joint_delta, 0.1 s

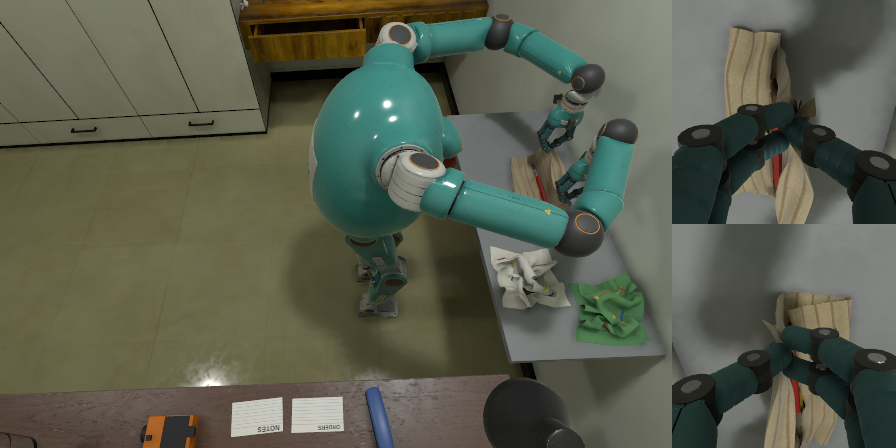R joints 85 47 -66 90 -93 93 63, 494 -129 958, 0 0 -100, -100 5 0, 0, tips 0 -4 142, 12 6 145, -12 5 145. L joints 87 37 -65 84 -95 94 61, 499 62 958, 0 -2 -100, 100 -5 0, 0, tips 0 9 145, 12 -2 145, -12 -3 147. Torso joints 483. Base. Camera -124 -741 1840, -3 53 -85, 100 -2 -5

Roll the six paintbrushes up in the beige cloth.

R500506502516503503510500t500513493i500487494m500489495 L499507502518503504511501t500481490i500513493m500517491
